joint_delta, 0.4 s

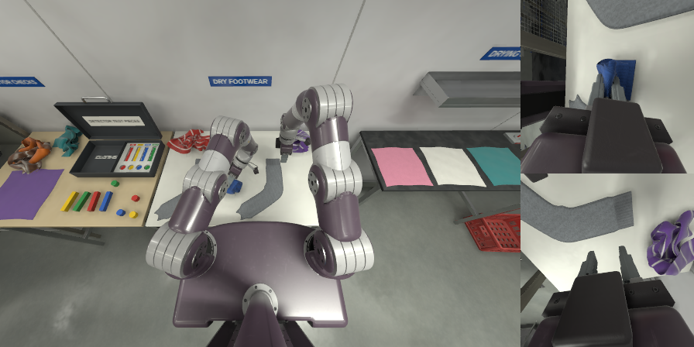R joints -10 57 -13 103 0 33 -78, 504 -113 999, 0 0 -100, 100 -4 0, 42. L joints -18 80 -13 88 158 -65 -70, 397 162 913, -46 51 -73, 81 -8 -58, 15. Torso joints 831. Base. Head 0 60. Camera 11 0 1690, 50 0 -87, 0 -100 0

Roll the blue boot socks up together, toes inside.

R500500500500500501500500 L510641472274526296395493 B500500500
